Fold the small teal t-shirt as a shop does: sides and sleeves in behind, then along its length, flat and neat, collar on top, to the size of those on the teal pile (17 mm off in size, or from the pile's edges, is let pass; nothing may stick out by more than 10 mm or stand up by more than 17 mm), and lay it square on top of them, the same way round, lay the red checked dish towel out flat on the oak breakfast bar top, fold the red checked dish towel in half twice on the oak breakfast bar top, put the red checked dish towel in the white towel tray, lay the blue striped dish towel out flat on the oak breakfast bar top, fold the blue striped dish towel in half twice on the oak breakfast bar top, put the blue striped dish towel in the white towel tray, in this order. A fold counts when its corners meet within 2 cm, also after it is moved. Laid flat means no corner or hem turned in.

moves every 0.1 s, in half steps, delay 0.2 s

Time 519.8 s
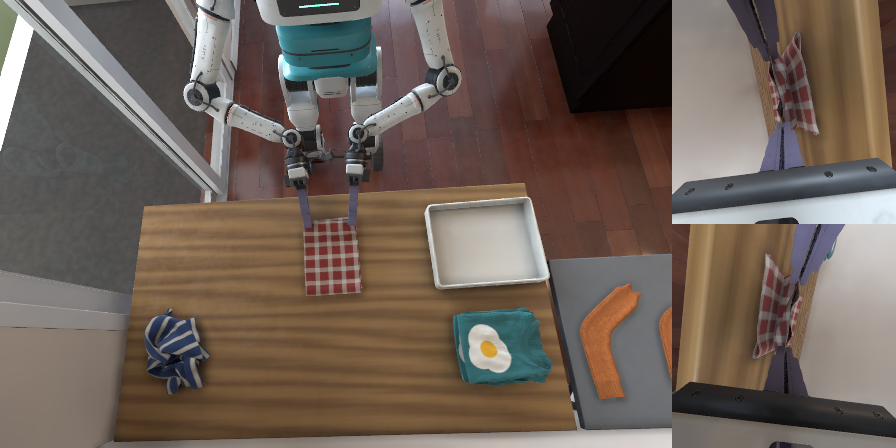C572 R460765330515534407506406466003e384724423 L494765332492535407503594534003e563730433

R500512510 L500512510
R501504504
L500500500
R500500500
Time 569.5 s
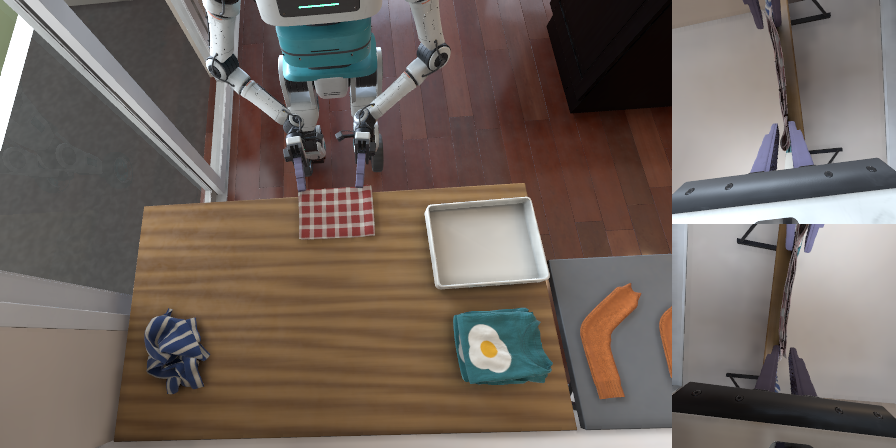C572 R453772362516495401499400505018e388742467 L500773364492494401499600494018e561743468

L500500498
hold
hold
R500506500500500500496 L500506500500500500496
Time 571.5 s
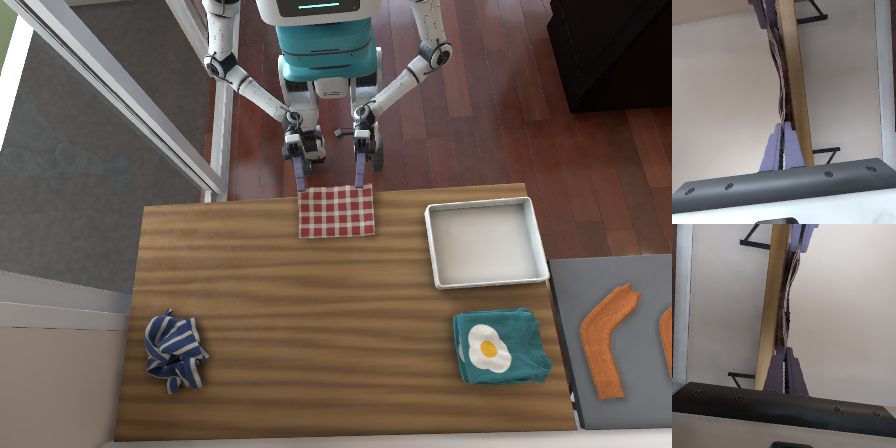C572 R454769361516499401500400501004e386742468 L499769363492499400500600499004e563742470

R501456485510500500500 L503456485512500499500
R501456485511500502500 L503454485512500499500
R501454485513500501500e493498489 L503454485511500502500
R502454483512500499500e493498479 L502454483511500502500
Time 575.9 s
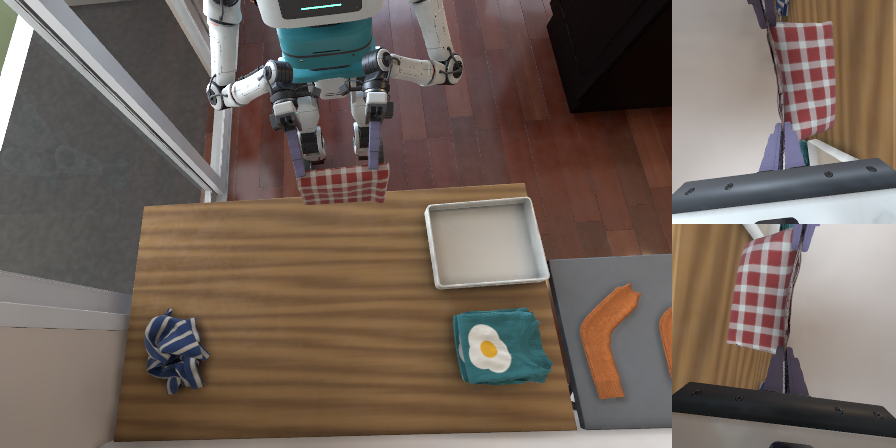C572 R466714348522534409504406466004e396737430 L512714353497533406497594534004e568735447

B505500550
B506501556
R502500502 L502500502 B507501561
L502500500500498500500 B507500566
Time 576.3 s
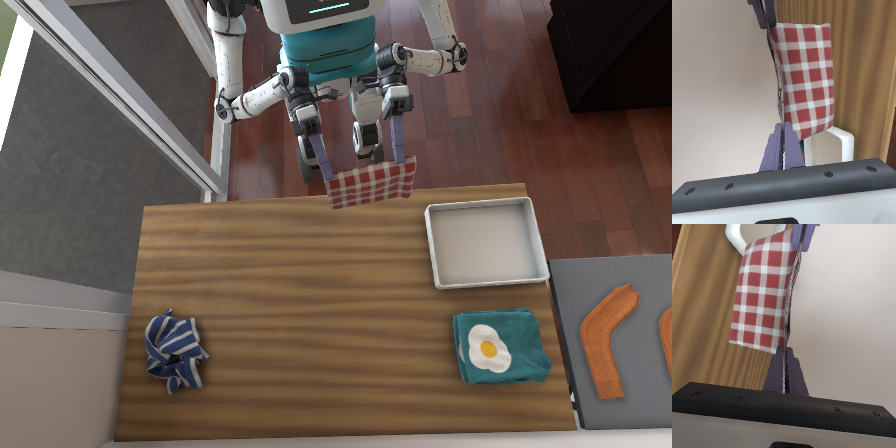C572 R484714346533534412508406467004e402737420 L529714357509533406492594533004e571735455

B507500570
B508501574
L502500502 B508501577
B508501579
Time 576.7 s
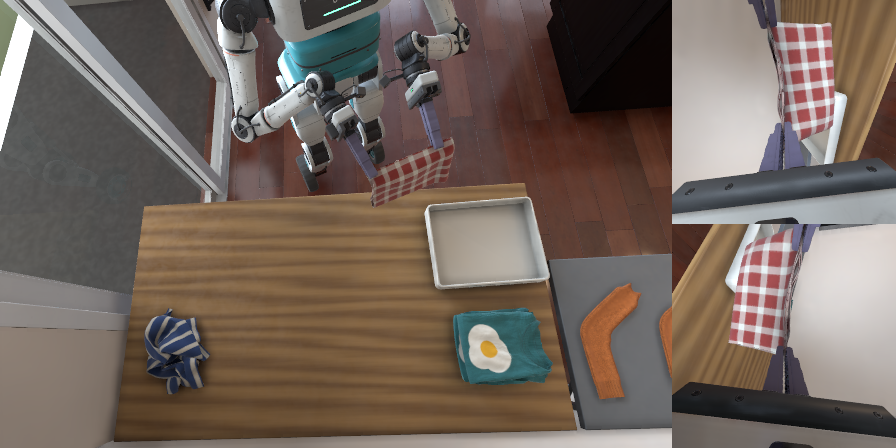C572 R513714348551534421515406469004e417737404 L554714368529533410486594530004e575735472

B509500580
B509500581
B509501580
B508501579
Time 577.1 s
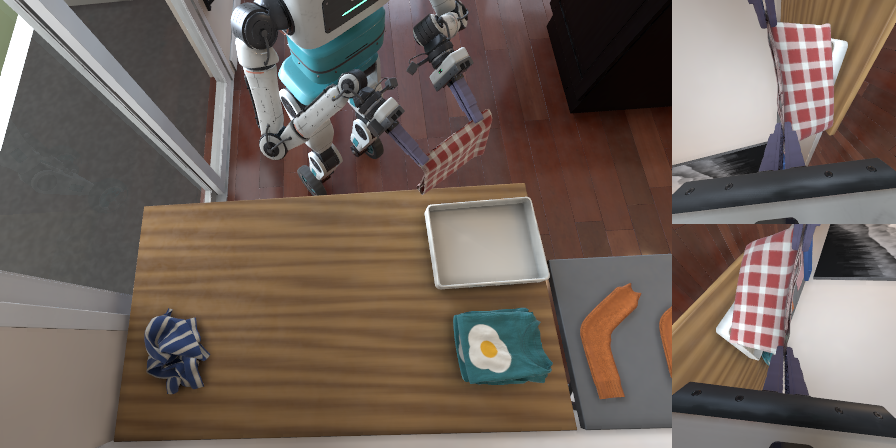C572 R550714359571534438523406474004e445737385 L584714390553533422478594525004e575735499

B508501578
B508500576
B508500572
B507500568
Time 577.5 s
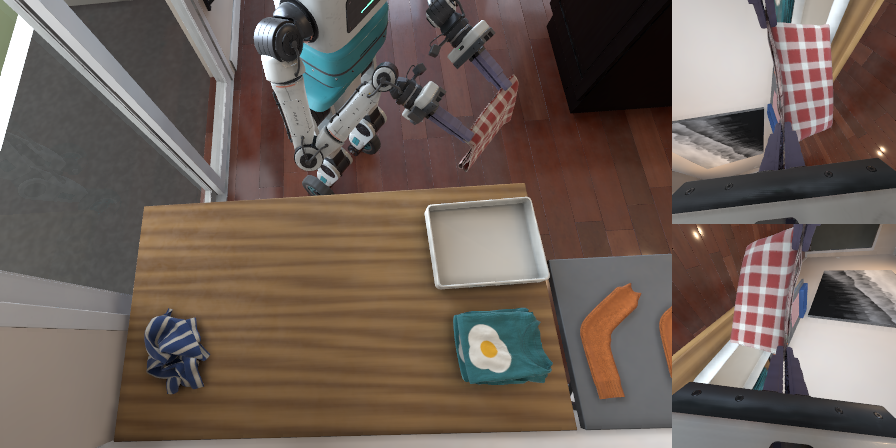C572 R575714375582534455528406480004e464737379 L602714413568533435473594520004e571735514

B507501563
B506501558
L500500498 B506500552
B505500546
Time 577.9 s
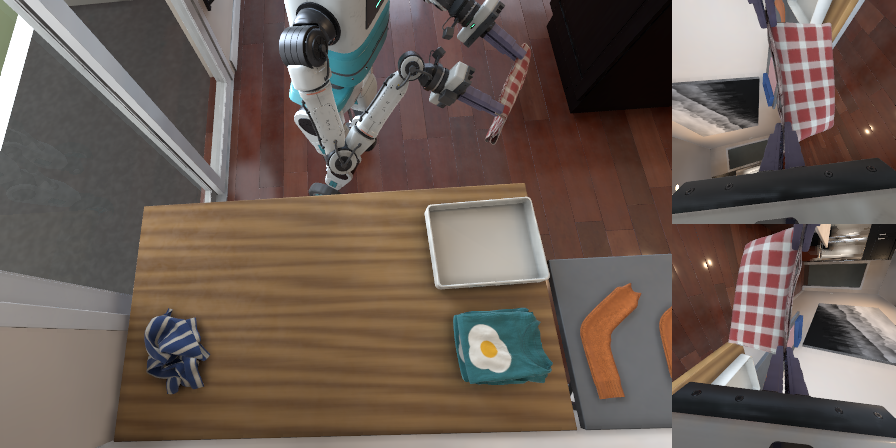C572 R596714395590534473532406486004e487737375 L614714437580533450469594514004e563735530

B504500539
R500500498 B503500532
B503500525
L500500498 B502500517
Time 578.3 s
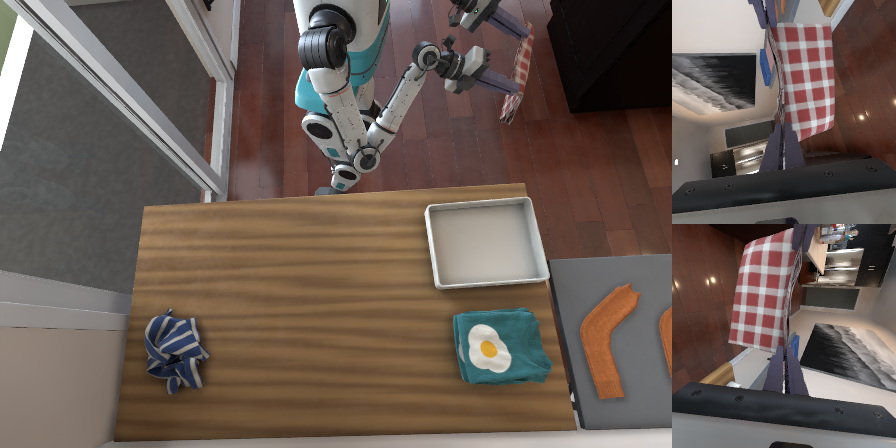C572 R607714410593534485533406490004e503737376 L620714454586533462468594509004e555735540

R498500498 B501500509
L500500498 B503500503
B512500500
B526500499
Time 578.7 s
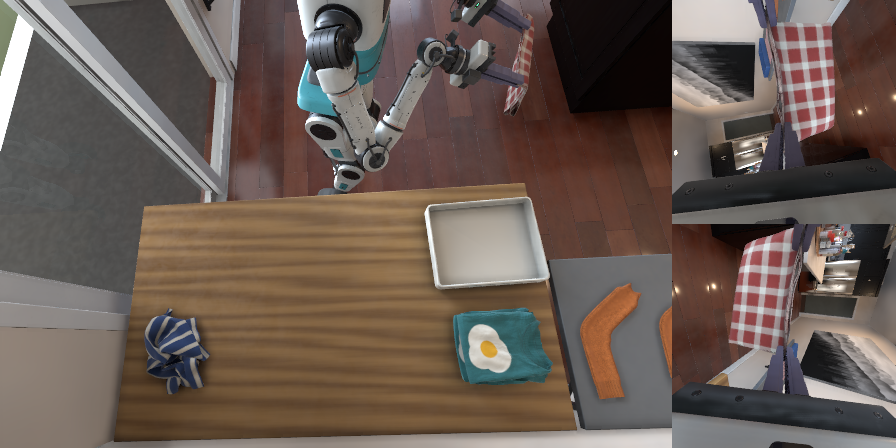C572 R610714415593534490533406492004e509737376 L621714460588533466467594508004e552735543

B540500499
L504504499500502502500 B551500500
B557500500
B559500500
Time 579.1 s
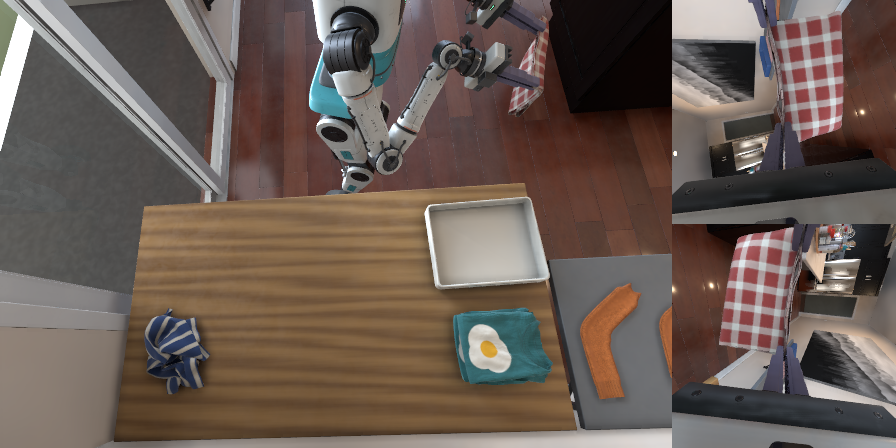C572 R622714411593534489533406492004e518737374 L634714456588533465467594508004e562735541

R502500500 B556500499
B549500499
B540500500
B527500500
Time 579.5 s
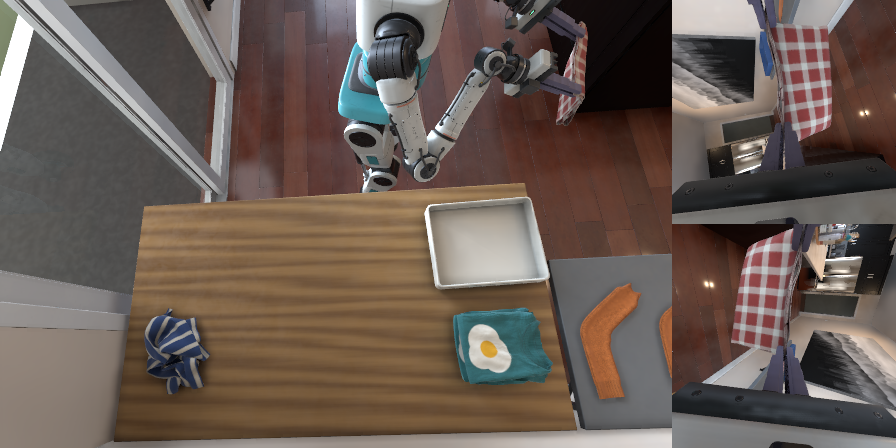C572 R648714405593534489534406492004e543737367 L659714450587534465467594509004e587735535

B513500500
B502500496
B500500489
B502500479
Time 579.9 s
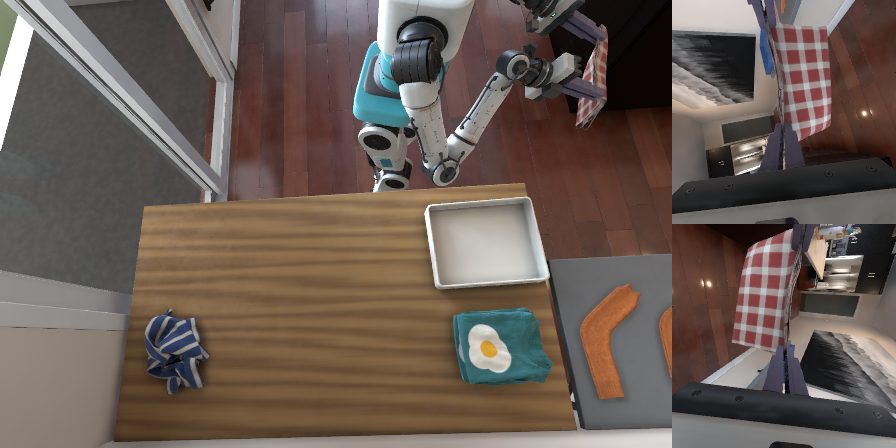C572 R658714402593534489534406492004e556737364 L669714447587534465467594509004e600735531

R502502498 L503502497 B505500469
L502500498 B507500460
R498500498 B508500452
L500500498 B509499444
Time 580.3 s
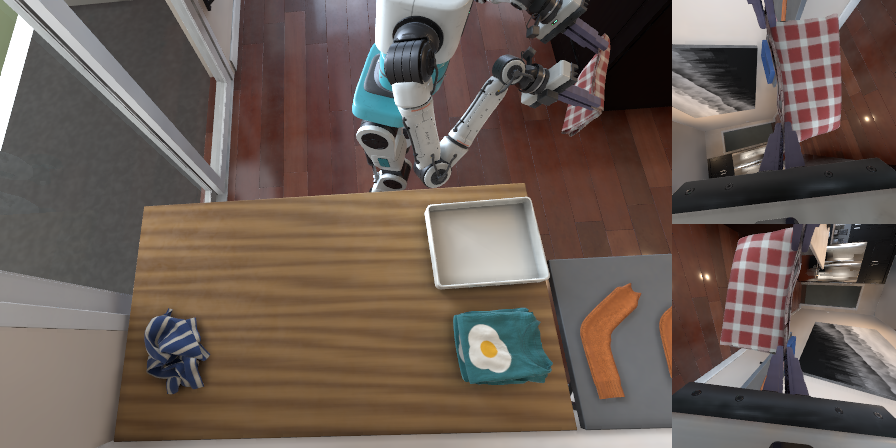C572 R654714393592534482533406489004e551737363 L668714436584534458468594511004e605735527

R500500498500502500500 B510499437
B510499432
B511500428
B512500424
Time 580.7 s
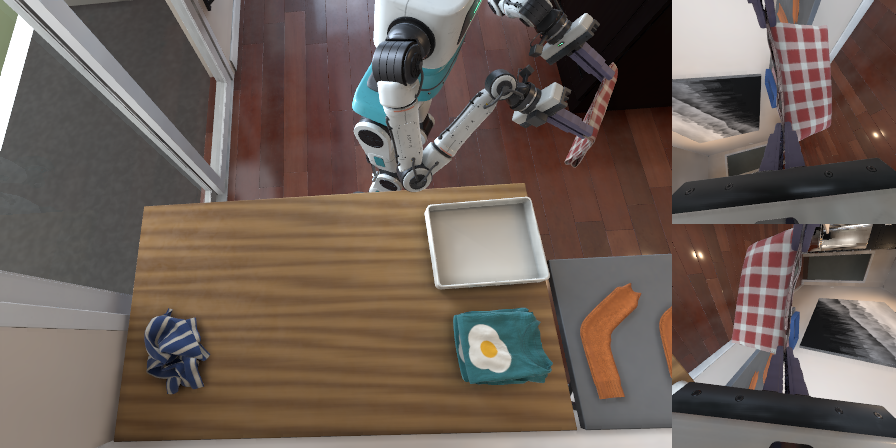C572 R644714370587534465530406483004e538737360 L666714411575534444470594517004e619735512

L500500498 B512499422
R500500498 B512499422
R498500498 B511499422
B511499424
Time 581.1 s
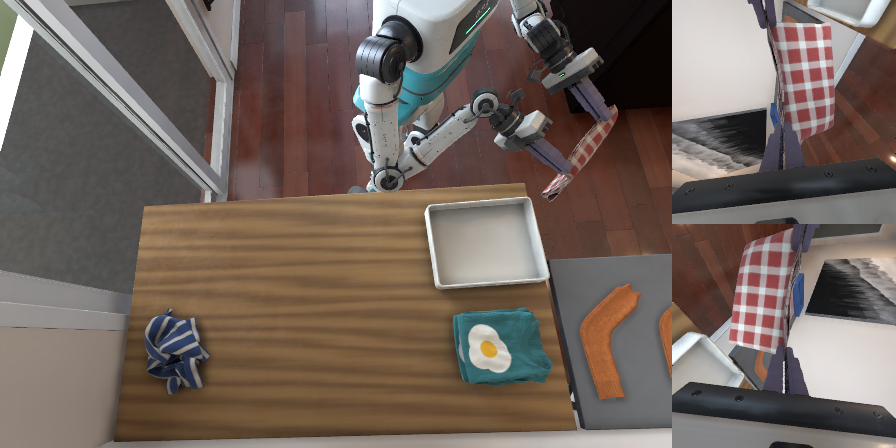C572 R625714345577534446525406477004e521737360 L657714379560534428475594523004e635735489

B511499428
B510499432
L500500502 B509499437
B509500444
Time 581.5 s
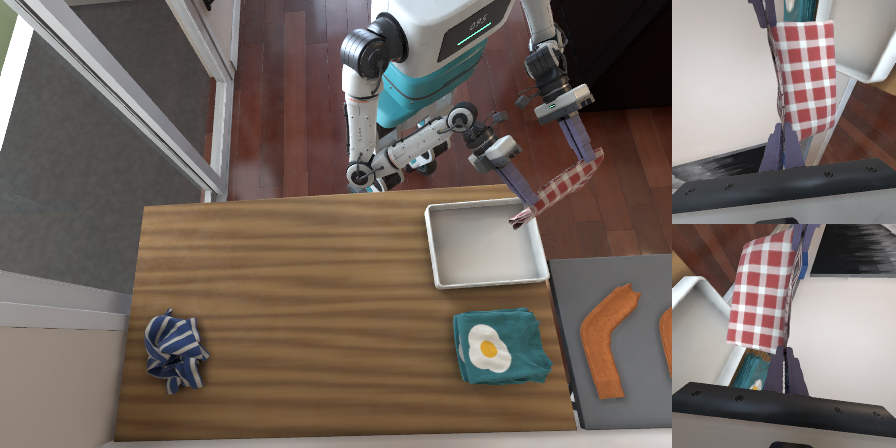C572 R601714325562534429519406471004e503737364 L640714351542534416481594528004e644735463

B508500452
R502500502 B506500460
B504500469
L500498502 B503500478
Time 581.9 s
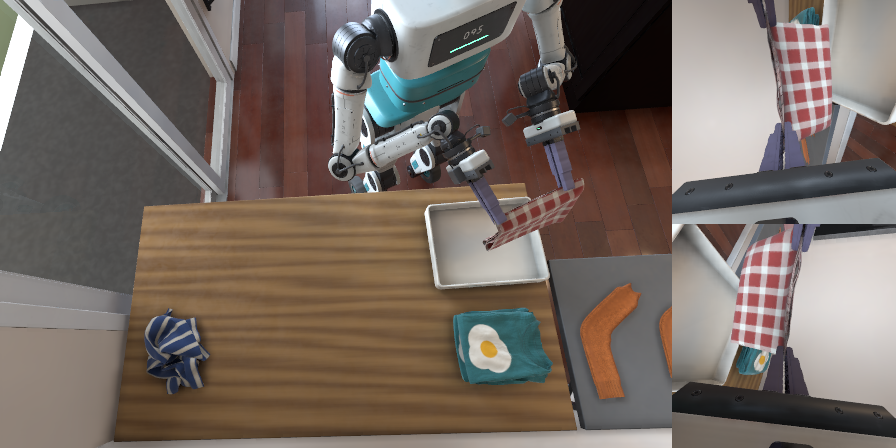C572 R581714314548534419514406468004e489737371 L623714333526534410486594531004e647735438

R502500500 L502500502 B502500488
R504500499 L502500502
hold
hold
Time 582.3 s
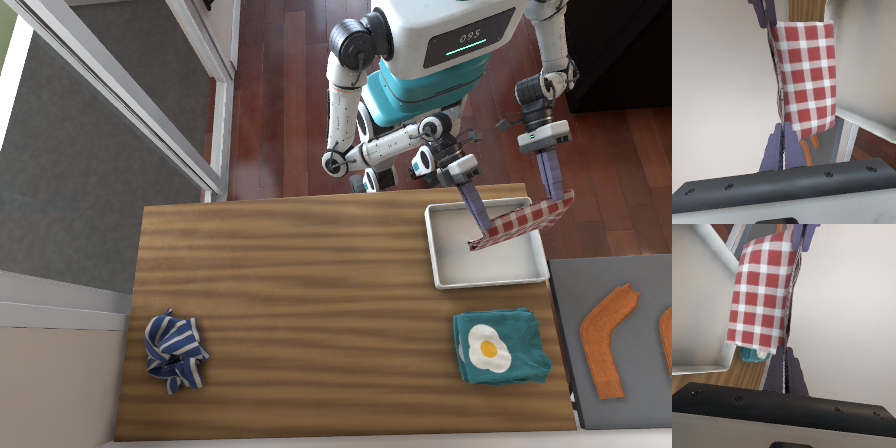C572 R575714312545534417512406468004e486737373 L618714329522534408488594532004e647735434

hold
hold
hold
hold
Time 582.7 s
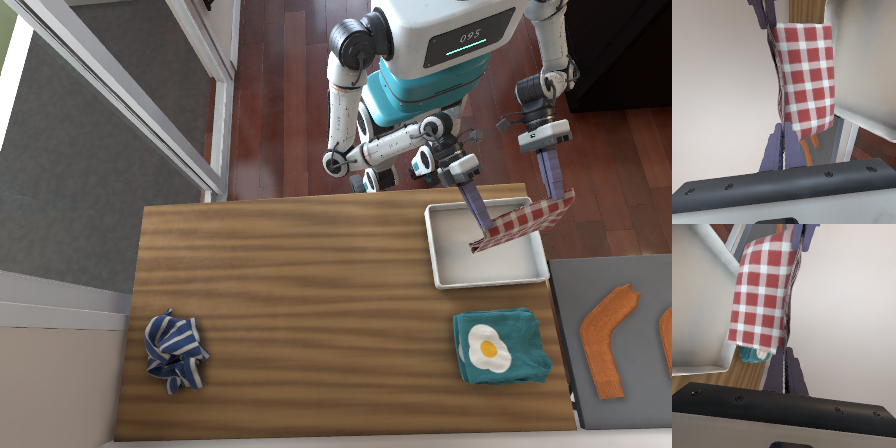C572 R576714312545534417513406468004e487737373 L619714329522534408488594532004e648735434

hold
hold
hold
hold
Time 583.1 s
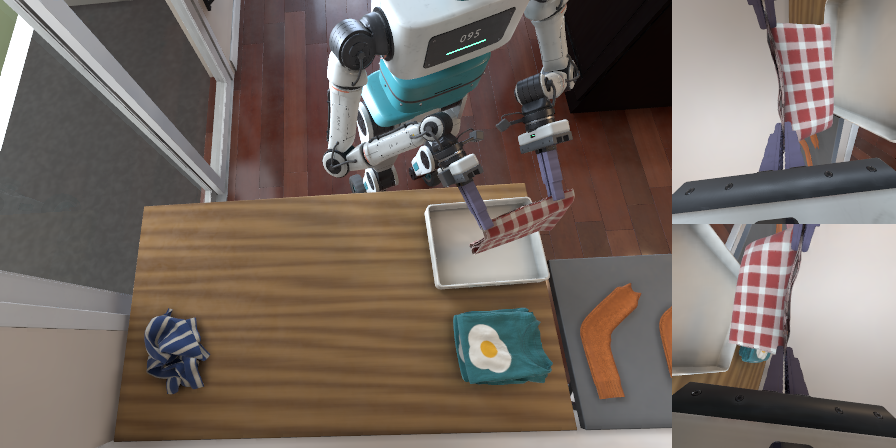C572 R576714312545534417512406468004e487737373 L619714329522534408488594532004e648735434

hold
hold
R495502485504506501500 L495500479504506501500
R488504472509510502500 L492502457509510502500
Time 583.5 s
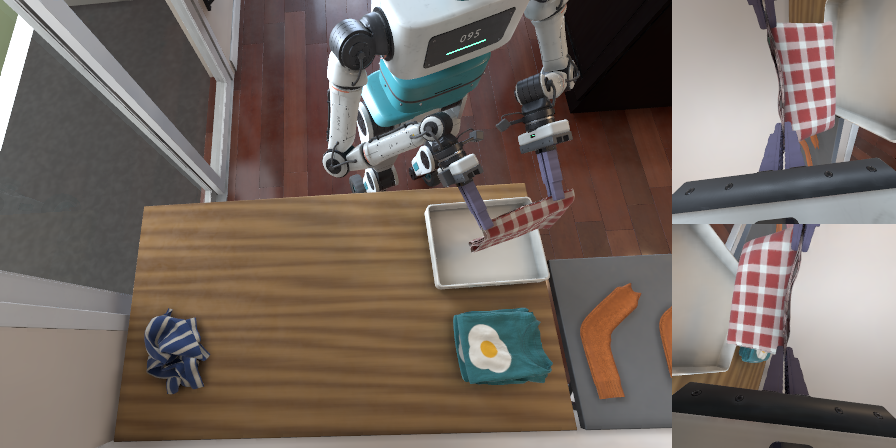C572 R576714312545534417513406468004e487737373 L619714329522534408488594532004e648735434

R486504466511512502500 L492504446511512504500
R486504466511512502500 L490504447511512502500
R487502468511512504500 L489502449509512502500
R485502469511512504500 L491502451509512504500
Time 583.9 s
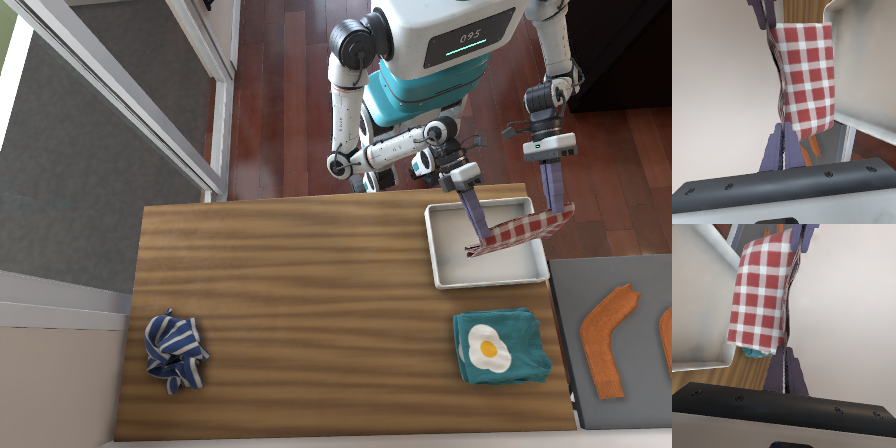C572 R573715305537541417511409460004e491736370 L617715318514541410489591540004e648731425

R485504469511512502500 L491504451511512502500
R487504468509512502500 L489504449511514502500
R486504466509512502500 L489504449511512504500
R486504466511512504500 L491502451509512504500
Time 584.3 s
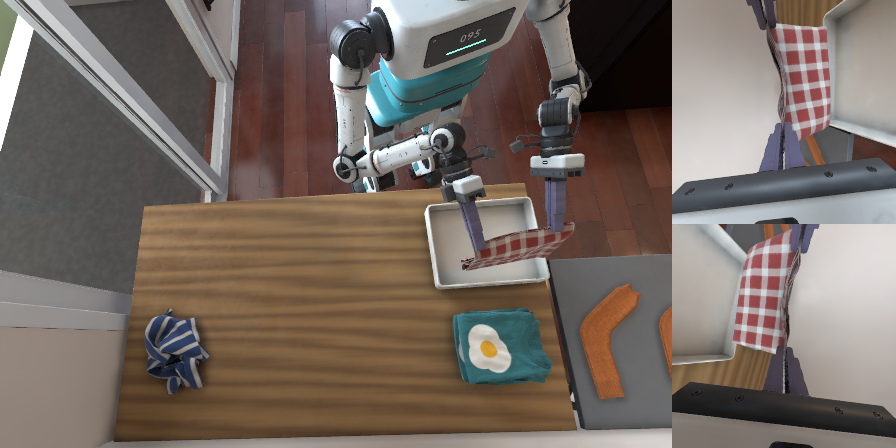C572 R570715298529548417509413452004e496733366 L614715307505548413492587548004e648726416

R487502468511512502500 L491502451509512502500
R488506472511512502500 L493506452511512502500
R490524482509508502500 L495524468511508502500
R496540493509504502500 L499540486508504500500
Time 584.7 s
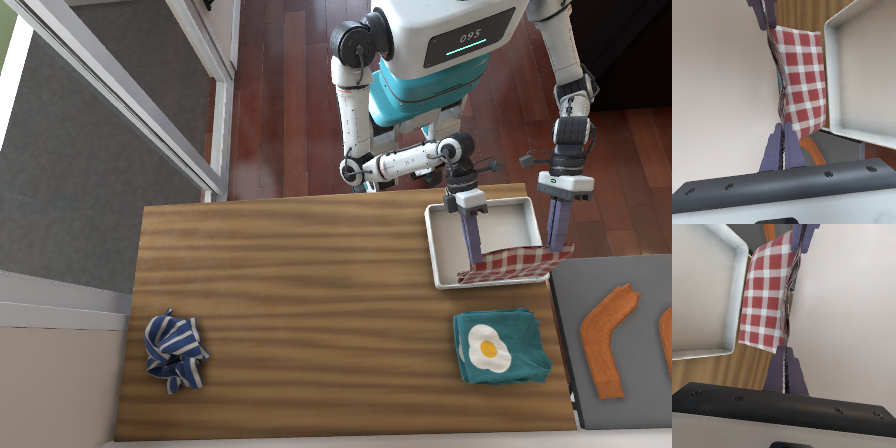C572 R567716292521554419506416446004e499731363 L612716297497554416494584554004e647721409

R500548498508504500500 L499548496508502500500
R502548500508502500500 L501548496508502500500
R500548498508502500500 L501548494508502500500
R500544498508502500500 L499546496508502500500
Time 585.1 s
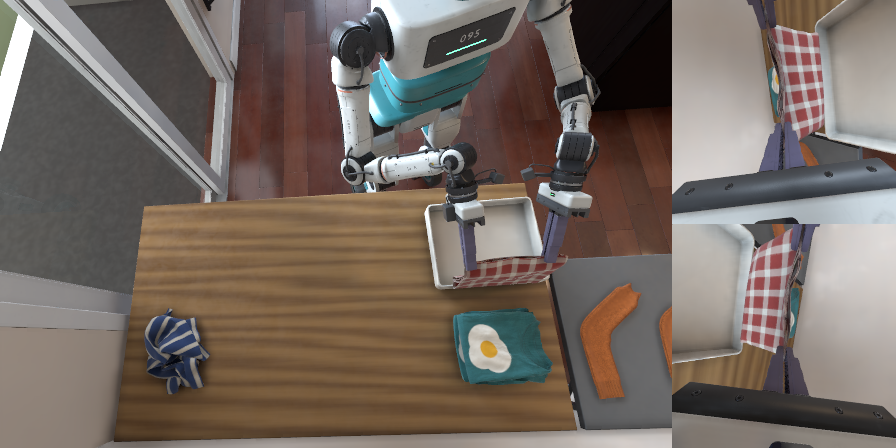C572 R566725290517560422504420440004e500732363 L612725294494560420496580560004e646719407

R500528500506502501500 L500528498506502501500
hold
hold
hold
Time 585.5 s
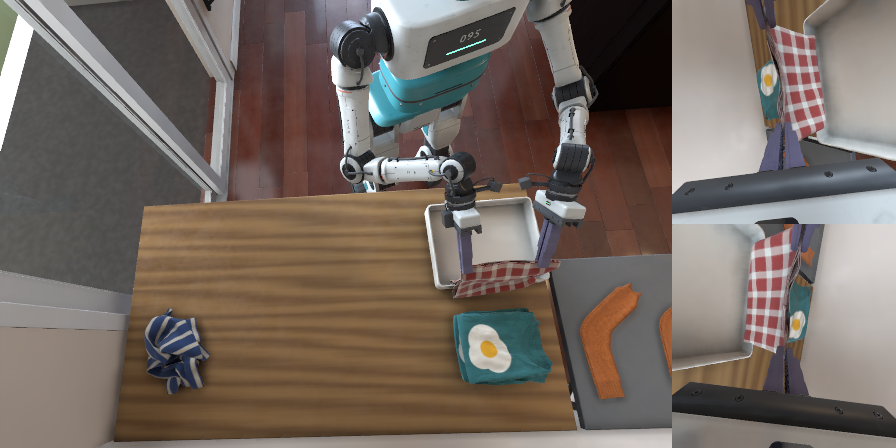C572 R566733290516564425504423436004e500733366 L612733293492564423496577564004e645720407

hold
R500500500
hold
hold
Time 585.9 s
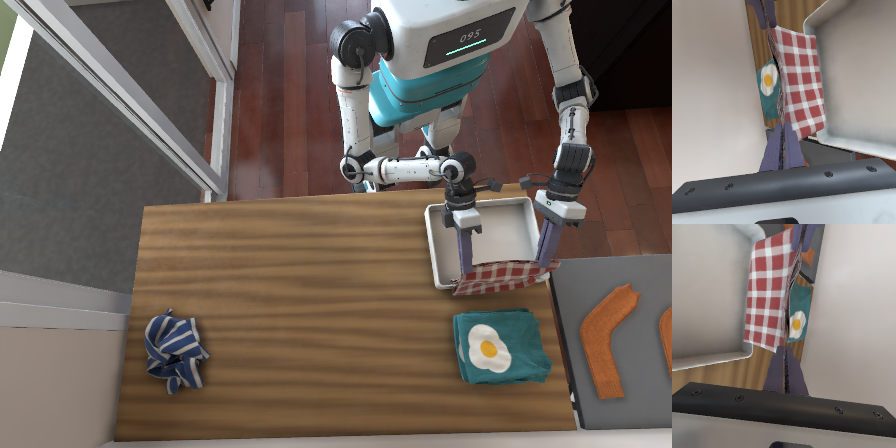C572 R566732290516564425504423436004e500733366 L612732293492564423496577564004e645720407

hold
R498476502498500500500 L499476504498500500500
R499452504 L499452506496500501500
R499442506496500501500 L501442506496500499500
R500446508496500499500 L501448506496500499500
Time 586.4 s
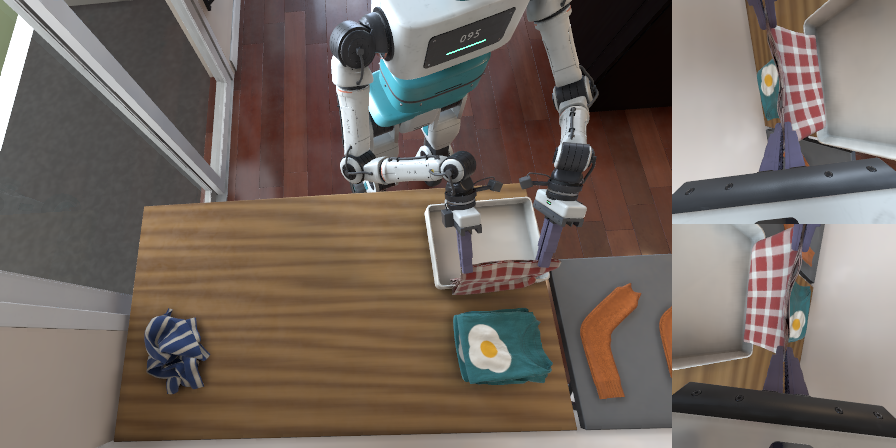C572 R566731290516563424504423436004e500733365 L612730293492563423496577564004e646720407

R499466515496500499500 L499468515496500501500
R499486523496500501500 L499484523496500501500
R500494527496500501500 L500494529496500499500e505516521
R500496527496500499500 L498498527496500499500
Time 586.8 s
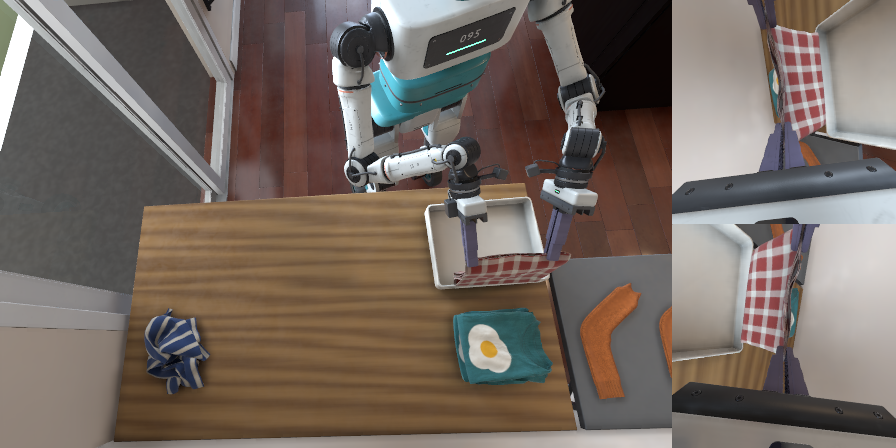C572 R566720292517561423504421439004e503730362 L612720295492561421496579561004e648717406

R498508519 L498508519
R498516511 L500516510
R501514504 L500512502
hold
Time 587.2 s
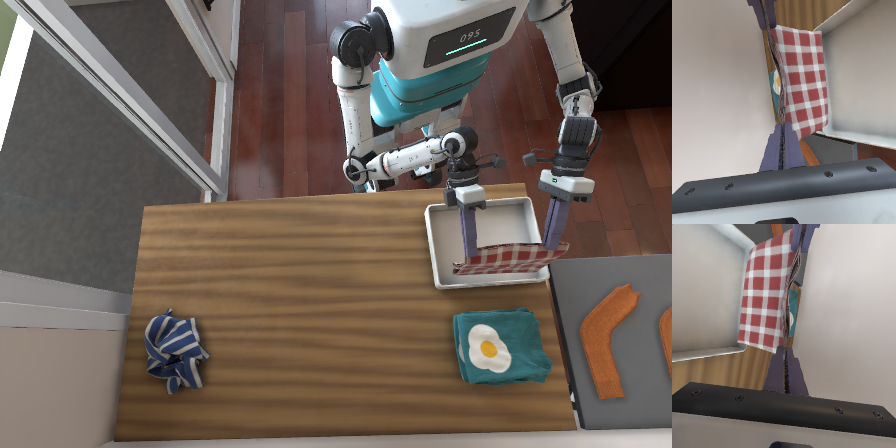C572 R566719298517558421504419441004e502732364 L612720301493558419496581559004e649721410

hold
hold
hold
hold
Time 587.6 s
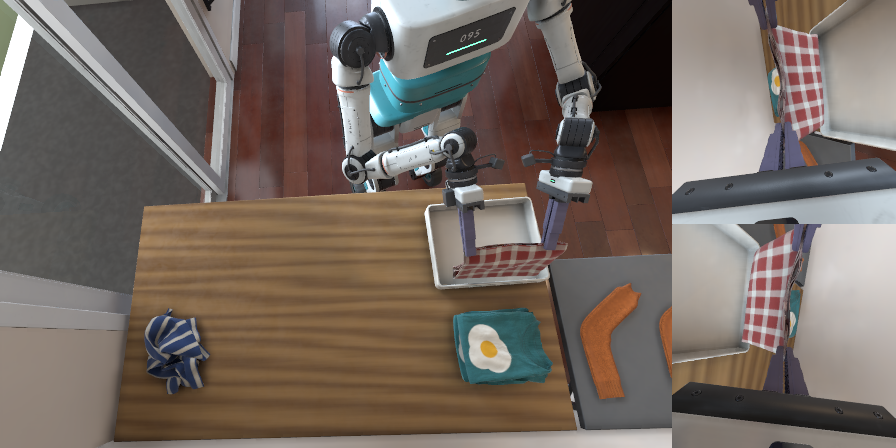C572 R566721298517559421504419441004e501733365 L612721301493558419496581559004e649721411

hold
hold
hold
hold
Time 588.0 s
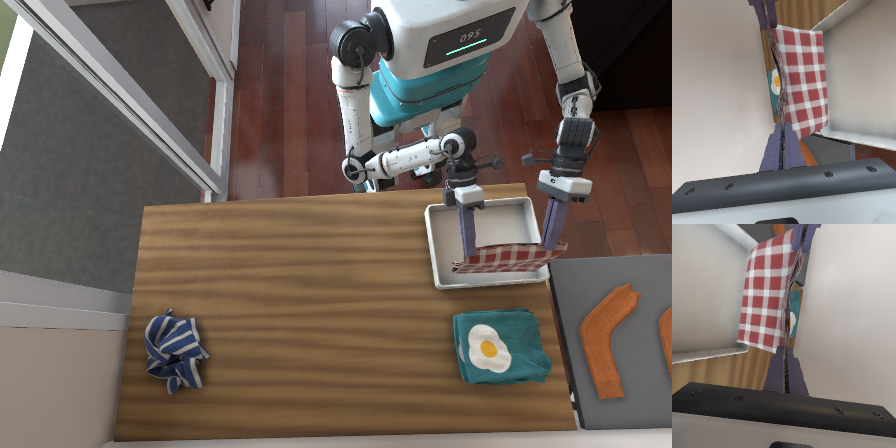C572 R566721298517559421504419441004e501733365 L612721301493558419497581559004e649721411

hold
hold
hold
hold
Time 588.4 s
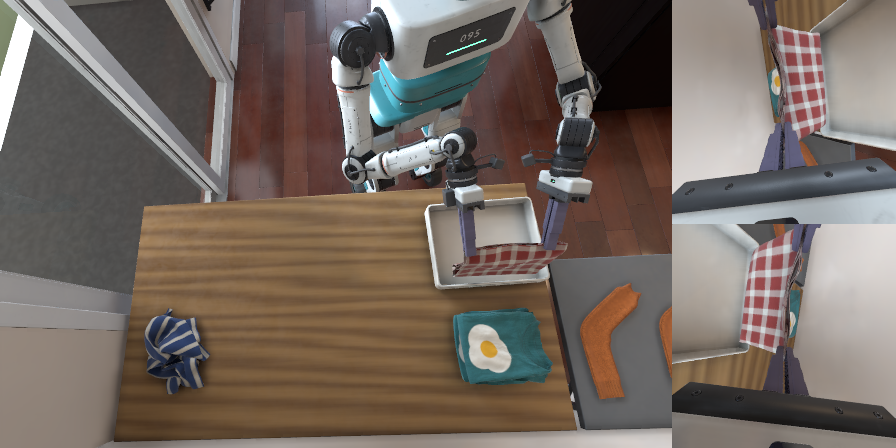C572 R566721298517559421504419441004e501733365 L612721301493558419497581559004e649721411

hold
hold
hold
R500522498502500500500 L502522500502500500500
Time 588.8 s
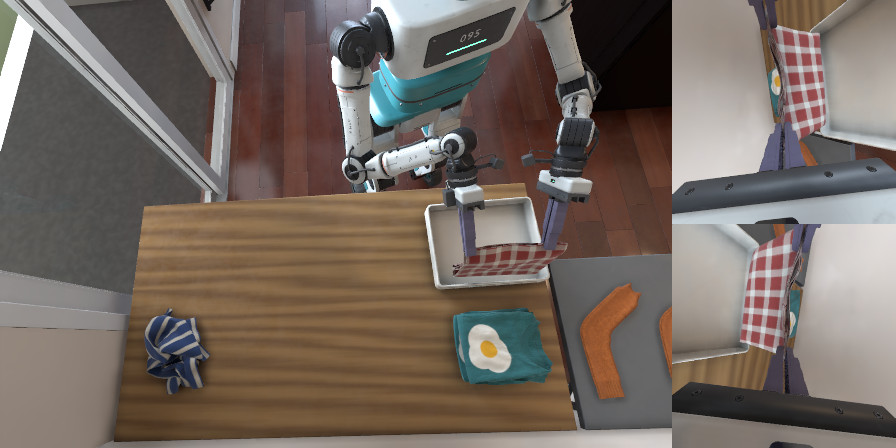C572 R566721298517559421504419441004e501733365 L612721301493558419497581559004e649721411

R501544496504500501500 L502544498
R502552498504500501500 L501552496504500501500
R502550500504500499500 L503550497506500501500
R502548500506500501500 L502548500506500501500
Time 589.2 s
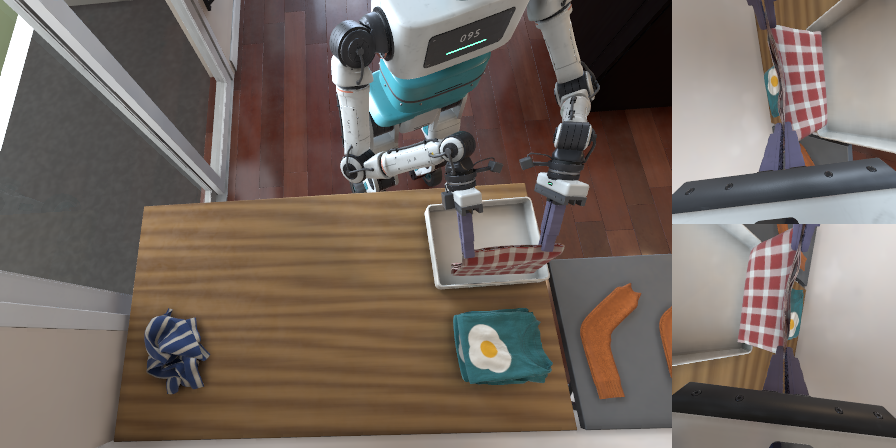C572 R566727297517560422504420440004e499734368 L612727301493560420497580560004e648723413

R500542502508500500500 L501544504506500501500
R499530513508500500500 L499532513508500500500
R499518523506500501500 L497518523506500501500
R500512529504500501500 L498510527504500501500
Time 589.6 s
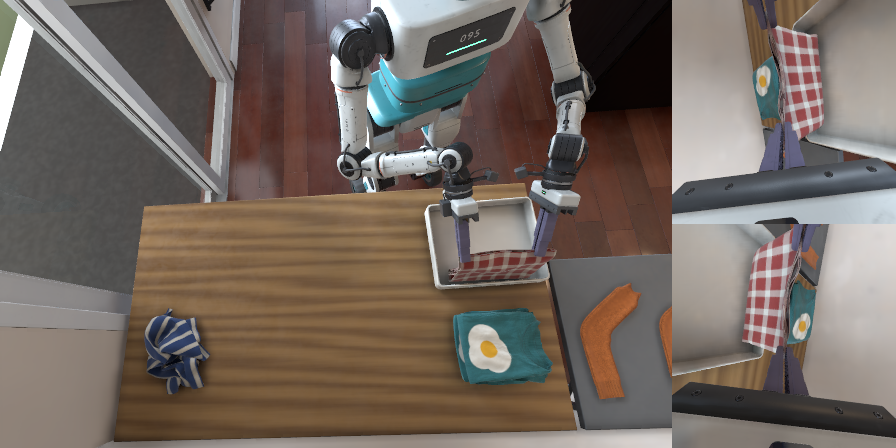C572 R566737297516563424504423436004e497736370 L612737301492563423496577563004e648725415

R498514529504500501500 L500512529506500501500
R497520531506500501500 L499520533508500500500
R496526536510500500500 L498528535508500500500
R497530540510500500500 L498530537508500500500
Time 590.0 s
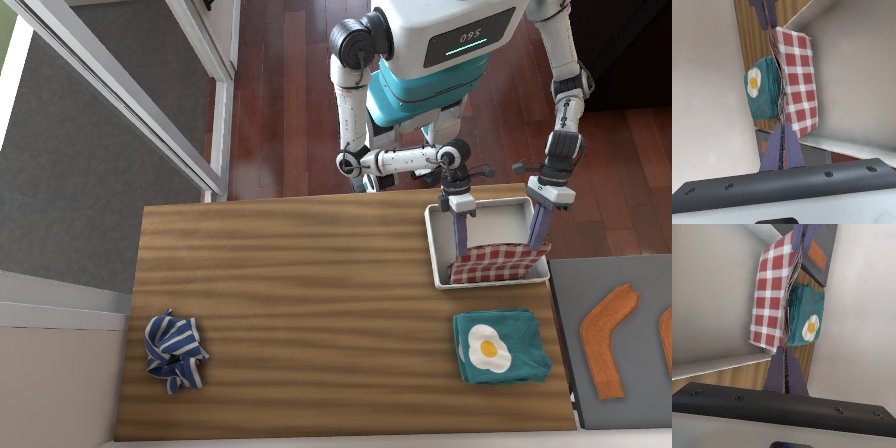C572 R566740303516566427504425433004e496738373 L612740306492566425496574567004e649726418

R499530539509500502500 L499532539510500500500
R498534537509500502500 L496534538510500500500
R498538535510500500500 L498538535510500500500
R497540533510500500500 L497540533510500500500e499514523
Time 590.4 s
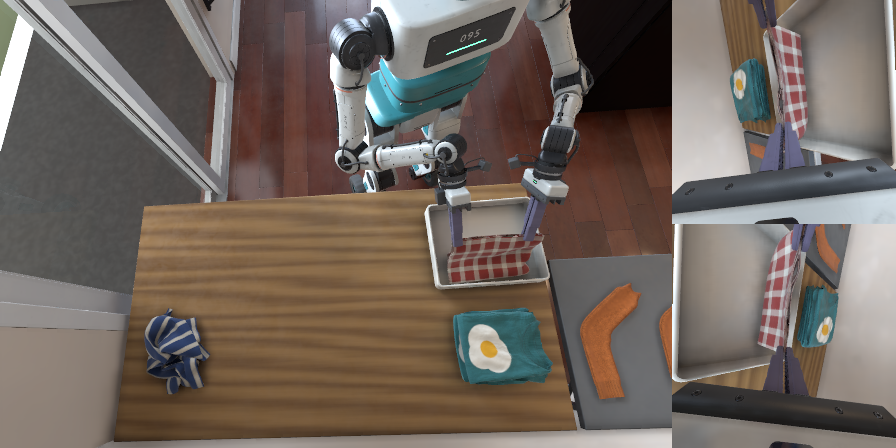C572 R566746312516571431505430429004e495740377 L612747315492571430496570571004e650728423

R497540533511500502500 L497540531511502502500e497514523
R498536529511500502500 L498536529509500502500e500508520
R500536527510500500500 L500536527508500500500e502506518
R499536525508500500500 L499536525510500500500
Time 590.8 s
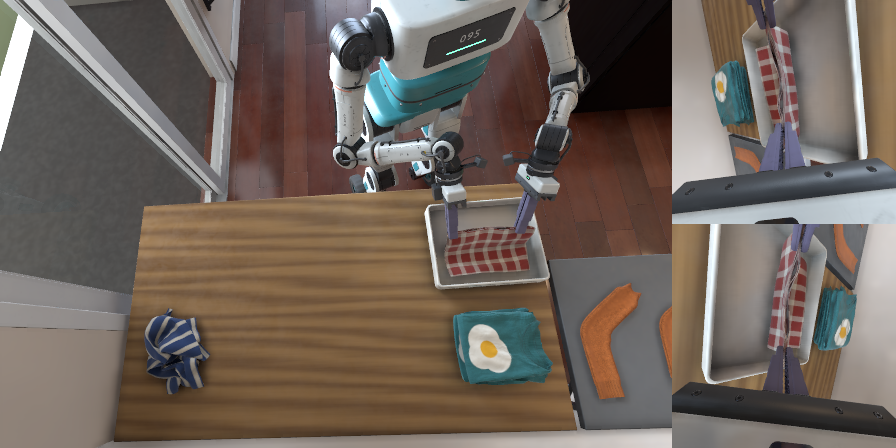C572 R565756320516577438505436423004e493743384 L611756323491576436496564577004e651731429

R497534523508500500500 L499534523510500500500
R499520513 L499520513
L499506504
R500500500
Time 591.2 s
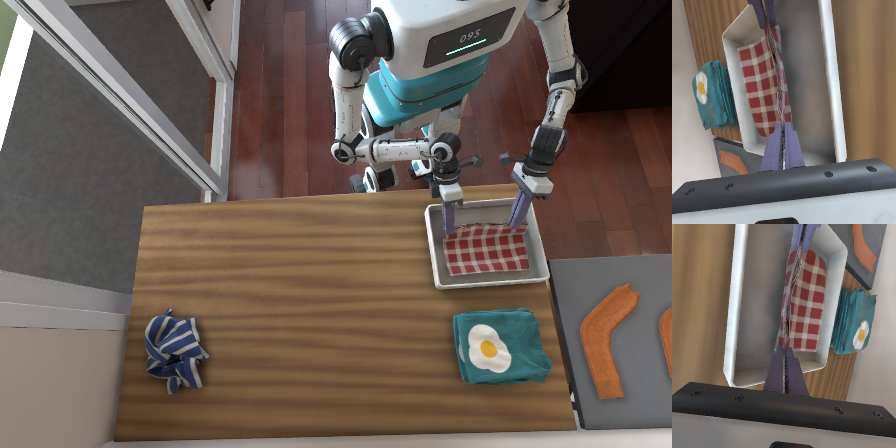C572 R565763325516580442505441420004e492744387 L611763328491580441496559580004e651732431

L500500500
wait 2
R500508508498500500500 L500508508498500500500
R498518517494500501500 L498518517494500501500
R496520519494500499500 L498520519492500500500
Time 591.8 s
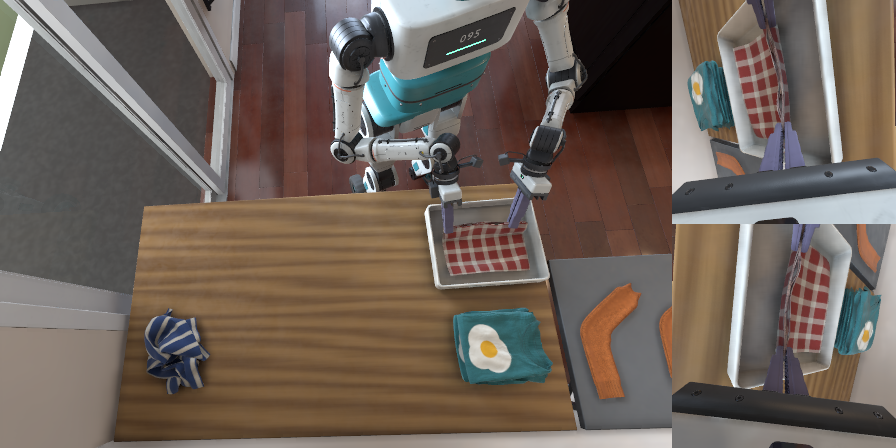C572 R565764326516580442505441420004e491744388 L611764329491580441496559581004e651732432

R498518517494500499500 L498518517494500499500
R498512511 L498512511
R501504504
hold
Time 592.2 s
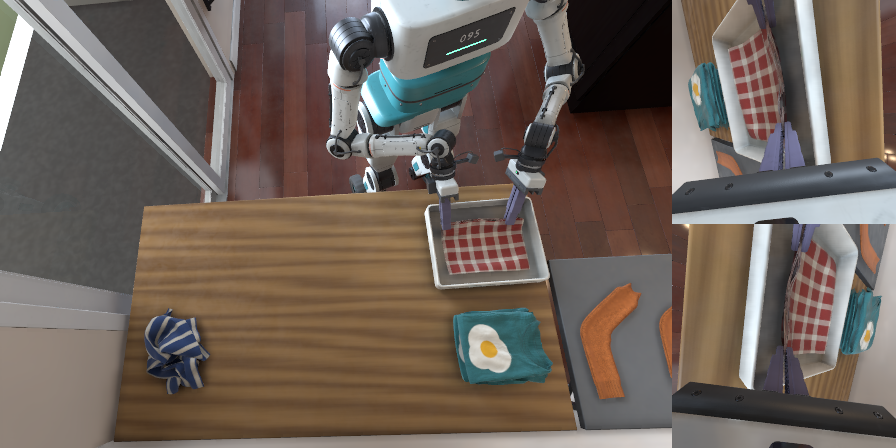C572 R564768329516577439505437422004e488745392 L610768332491577437495563578004e651734438

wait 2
R500498498500500500510 L501498496500500500510
R501496494500500500516 L501494494500500500516
R500494492 L501494494
R500494492 L501496494
